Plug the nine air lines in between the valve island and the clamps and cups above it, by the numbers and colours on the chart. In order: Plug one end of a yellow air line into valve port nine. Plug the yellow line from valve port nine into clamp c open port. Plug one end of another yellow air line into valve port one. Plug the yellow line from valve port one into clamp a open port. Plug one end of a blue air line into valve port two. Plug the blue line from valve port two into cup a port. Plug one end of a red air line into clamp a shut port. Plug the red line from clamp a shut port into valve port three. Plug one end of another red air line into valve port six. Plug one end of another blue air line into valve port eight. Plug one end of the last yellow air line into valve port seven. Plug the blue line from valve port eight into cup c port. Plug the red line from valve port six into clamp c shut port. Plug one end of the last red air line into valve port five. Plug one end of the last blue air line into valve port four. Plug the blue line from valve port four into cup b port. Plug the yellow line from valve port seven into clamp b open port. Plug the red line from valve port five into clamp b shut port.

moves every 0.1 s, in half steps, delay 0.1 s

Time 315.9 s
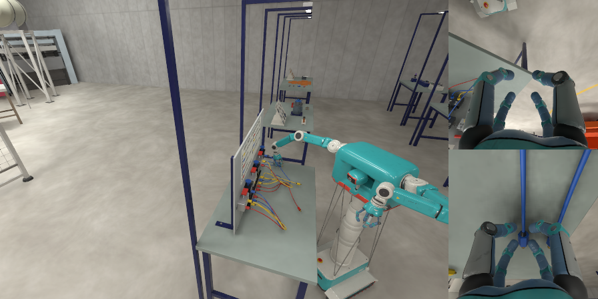C529 R631806716523597493587483547029t500478622i521500621m500520621r480500621e663711682 L683731459480598497582515445044t500528623i529500623m500471623r471500623e750681414

hold
Rt500496502
Rt500495502i504500501
Rt500500501i499500501m500496500r504500500
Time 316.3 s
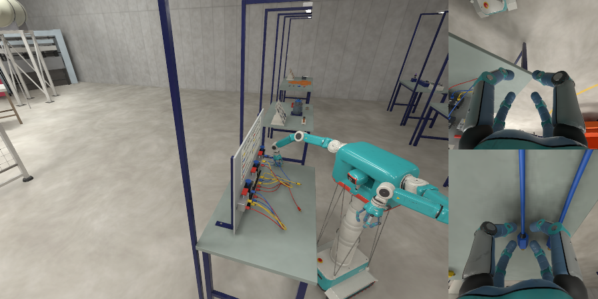C529 R631807716523597493587483547035t500477622i523500622m500525623r474500623e663712682 L683731459480598497582515445044t500528623i529500623m500471623r471500623e750681414

R500502500t500502501i498500501
R500498500i497500501m500496500r505500500
R500502500t500503501i497500501m500495500r505500500
R503506499t500504500i496500500r505500500
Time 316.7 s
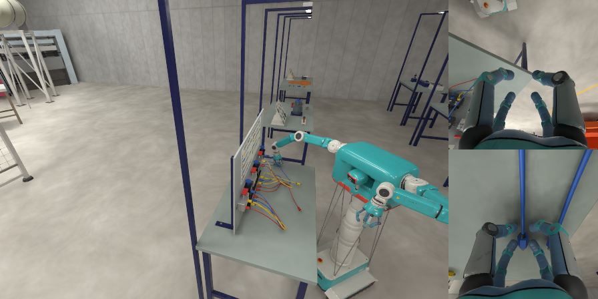C529 R630807716523597493587483547030t500479623i522500623m500522623r478500623e663712682 L683731459480598497582515445044t500528623i529500623m500471623r471500623e750681414

R503508499i496500500m500495500r505500500
Rt500504500i496500500m500495500r505500500
Rt500503501i496500501m500501500r499500500
Rt500503501i496500501m500501500r499500500
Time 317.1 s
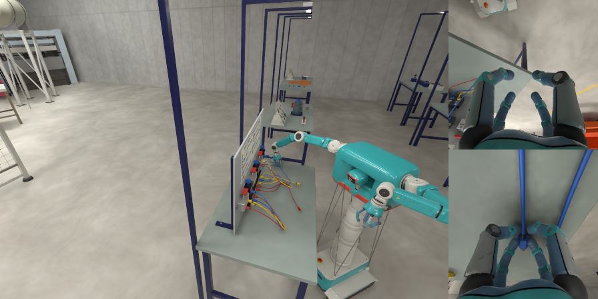C529 R630807716523597493587483547022t500484622i517500622m500519623r481500624e663713682 L683731459480598497582515445044t500528623i529500623m500471623r471500623e750681414

Rt500503501i496500501
Rt500504501i496500501
Rt500504500i495500500
Rt500505500i494500500
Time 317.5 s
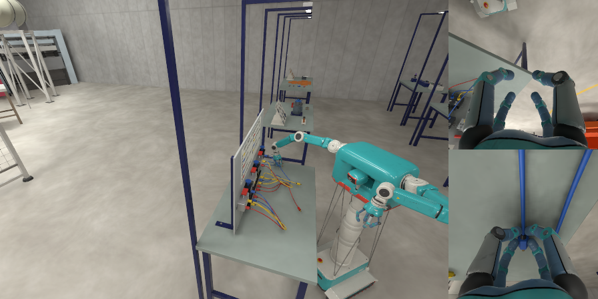C529 R630807716522597493587483547018t500488623i512500624m500520623r480500624e663713682 L683731459480598497582515445044t500528623i529500623m500471623r471500623e750681414

Rt500506500i494500500
R505506498i499500500
R505504498t500507496i489500494m500489496r511500496
R505500498t500520486i471500479m500472484r529500484
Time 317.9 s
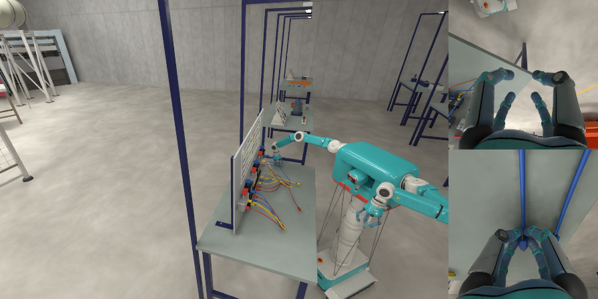C529 R630807716522597493587483546016t500490625i510500625m500520624r480500624e663712682 L683731459480598497582515445044t500528623i529500623m500471623r471500623e750681414

R505488498t500528477i461500464m500462471r538500471
R503472499t500528478i462500466m500464472
R502458501t500526481i465500470m500466475r534500475
R500454500t500524483i467500473m500468478r532500478
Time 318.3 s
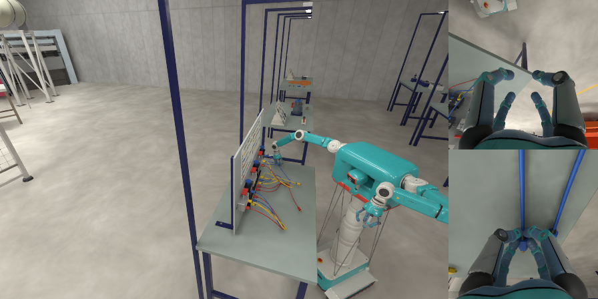C529 R631803716523597493587483547012t500492623i508500623m500517623r483500623e664709683 L683731459480598497582515445044t500528623i529500623m500471623r471500623e750681414

R500468500
hold
hold
hold
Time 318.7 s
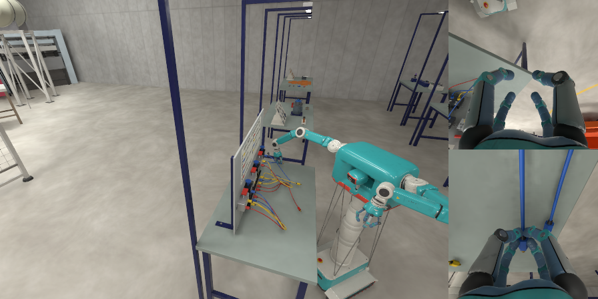C529 R631798716523597493587483547012t500491624i509500623m500517623r483500623e665704684 L683731459480598497582515445044t500528623i529500623m500471623r471500623e750681414

R498480495500496500500
R497458489500492500500
R495426479500486500500
R491400470500482500500
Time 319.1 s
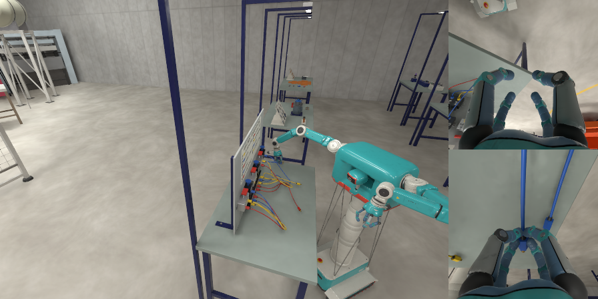C529 R630793714524597494585483550012t500491624i508500623m500517623r483500623e666700684 L683731459480598497582515445044t500528623i529500623m500471623r471500623e750681414

R489384465499480502500
R490380463499478502500
R489382461500476500500
R488390453500472500500r532500477
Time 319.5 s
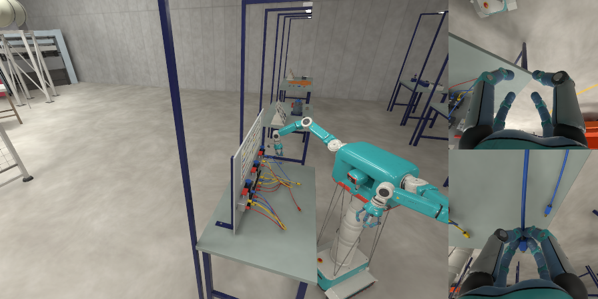C529 R627768707523597497576484563012t500491624i508500623m500517623r483500623e674684686 L683731459480598497582515445044t500528623i529500623m500471623r471500623e749681414

R484410435500460500500
R479434415499448502500
R475456395499438502500
R473470382500430500500
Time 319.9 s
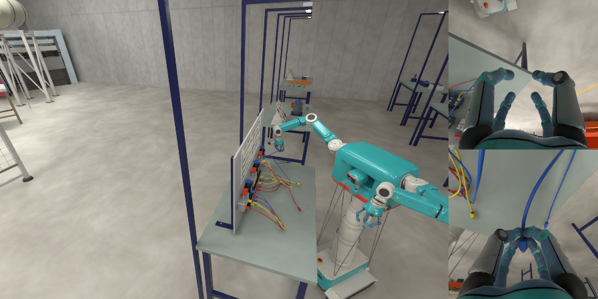C529 R623751691522597505551484584012t500491624i508500623m500517623r483500623e680676686 L683731459480598497582515445044t500528623i529500623m500471623r471500623e749681414

R474476376498426499500
R474476376498426499500
R476480377499424502500
R476486380499424502500
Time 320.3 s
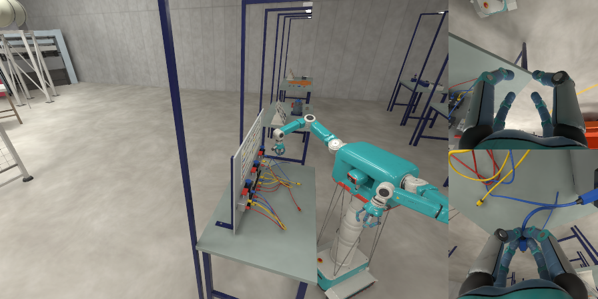C529 R617746665516597515500484599012t500491624i508500623m500517623r483500623e675678685 L683731459480598497582515445044t500528623i529500623m500471623r471500623e749681414

R480500382497424501500
R483514385498422499500
R486524387500420500500
R488530388499420502500
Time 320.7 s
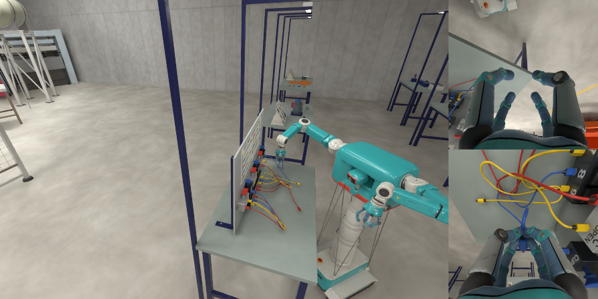C529 R612748640505598521445485582012t500491624i507500623m500517623r483500623e663684680 L683731459480598497582515445044t500528623i529500623m500471623r471500623e750681414

R489532386497420501500i468500474
R487530390497420501500
R482536394499422502500e446536447
R476546402499424502500t500527479i466500469m500466473r535500473e448536439
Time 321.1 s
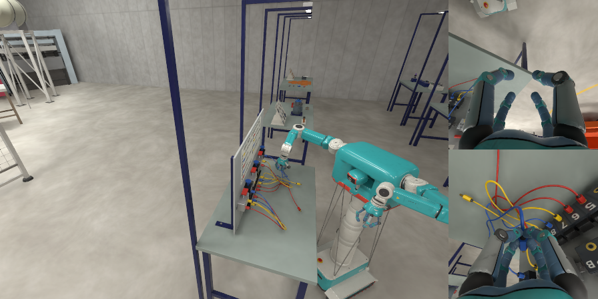C529 R609755617492598519408486537012t500491624i507500623m500516623r483500623e650693670 L683731459480598497582515445044t500528623i529500623m500471623r471500623e750681414

R463558411498430499500t500525482i469500474m500469478r532500477
R451570421498436499500t500527479i466500470m500466474r535500473
R445576429499438502500t500530476i463500465m500463469r538500468
R439578435499442502500t500532473i461500460m500460465r541500464
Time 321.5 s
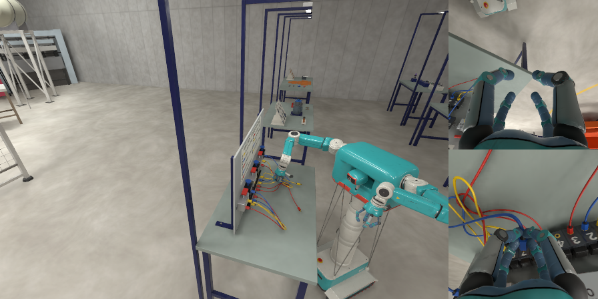C529 R599769598485598512402487487012t500491624i506500622m500516623r483500623e639702657 L683731459480598497582515445044t500528623i529500623m500471623r471500623e750682414

R432578449498452499500
R423572462497466501500m500460464
R418558476496480503500
R425544484i461500459
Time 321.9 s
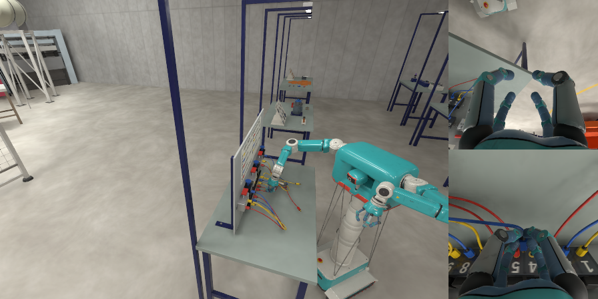C529 R584787589482598506411487457010t500493623i506500622m500516623r483500623e634714644 L683730460480598497582515445044t500528623i529500623m500471623r471500623e750682414

R447532507500498500500t500530474
R470514514499500502500
R488502510t500528477i464500464m500462468r539500467
Rt500523483i469500474m500468477r533500477
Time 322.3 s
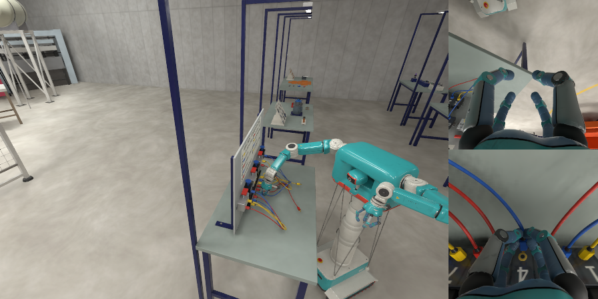C529 R574793590482598506412487455010t500493623i506500622m500516623r483500623e632719636 L683731459480598497582515445044t500528623i529500623m500471623r471500623e750682414

Ri470500475m500469478
Rr532500477
hold
hold
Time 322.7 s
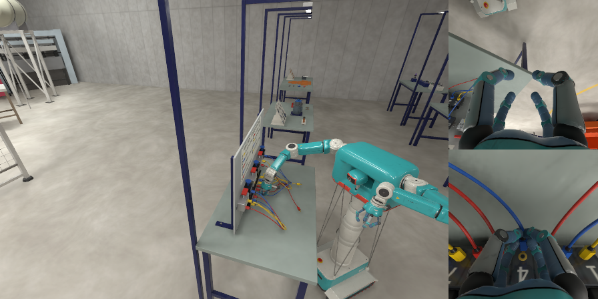C529 R574793590482598506412486455011t500492623i506500622m500516623r483500623e633719636 L683731459480598497582515445044t500528623i529500623m500471623r471500623e750682414

R496496503500502500500
R491496504502504501500
R486496506502504501500
R480498508502504501500
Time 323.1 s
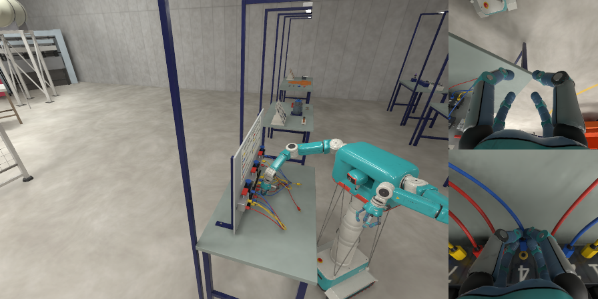C529 R572793590482598507411486457011t500492623i506500622m500516623r483500623e632719635 L683731459480598497582515445044t500528623i529500623m500471623r471500623e749682414

R479498510
R483496507
R486496506t500524482i468500472m500467476r534500475
R487498507i469500474m500468477r533500477
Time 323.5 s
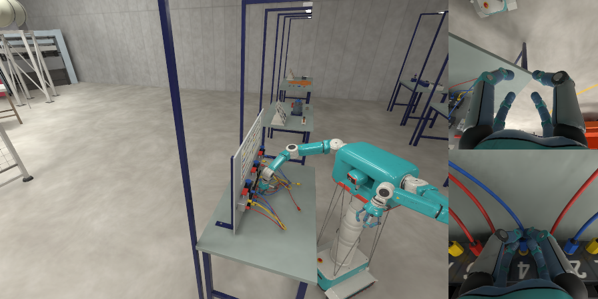C529 R568793591482598507410487458011t500492623i506500622m500516623r483500623e632720632 L683731459480598497582515445044t500528623i529500623m500471623r471500623e749682414

Rt500526480i467500469m500466473r535500473
Rt500528477i464500465m500463469r538500468
Rt500530474i462500460m500460465r541500464
hold
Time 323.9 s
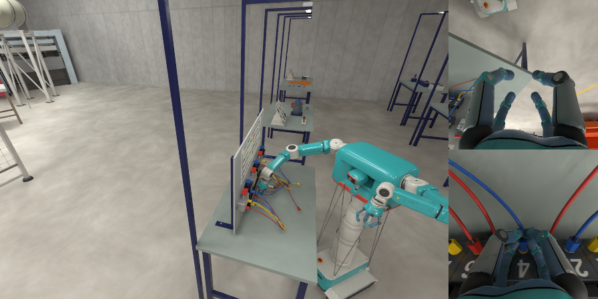C529 R567793592482598507410486458010t500492623i506500622m500516623r483500623e632720631 L683731459480598497582515445044t500528623i529500623m500471623r471500623e749682414

Rm500460464
R490498506
R480496508
R472496510
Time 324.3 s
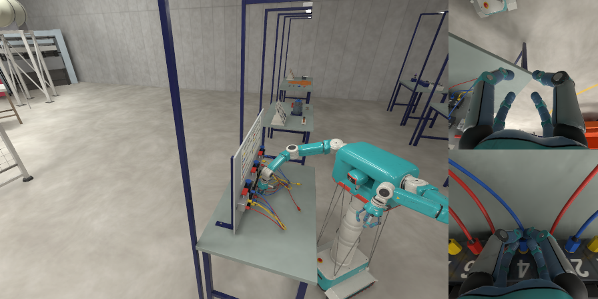C529 R567793592482598507410487458010t500493623i506500622m500516623r483500623e632720631 L684731459480598497582515445044t500528623i529500623m500471623r471500623e749682414

R464496513
R469498511
R471498512m500461465
hold
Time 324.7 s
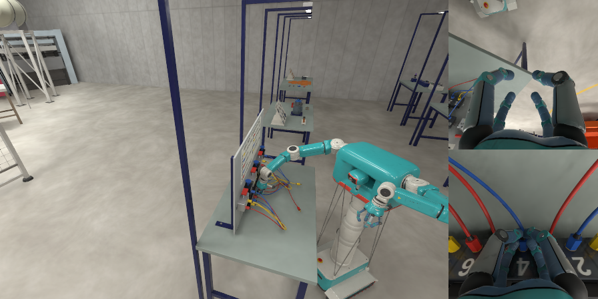C529 R566793592484598507410488458010t500492623i506500622m500516623r483500623e631721627 L684730459479598497582516445044t500528623i529500623m500471623r471500623e750682414

hold
R474498511
R490498506
R506498501
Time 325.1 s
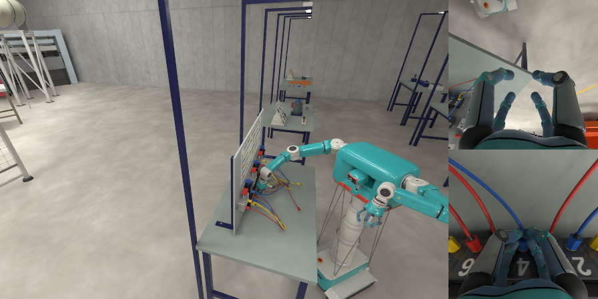C529 R566793592483598507410487458010t500492623i506500622m500516623r483500623e631721628 L684731459480598497582515445044t500528623i529500623m500471623r471500623e749682414

R509498500e501490516
hold
hold
R507498499m500460464
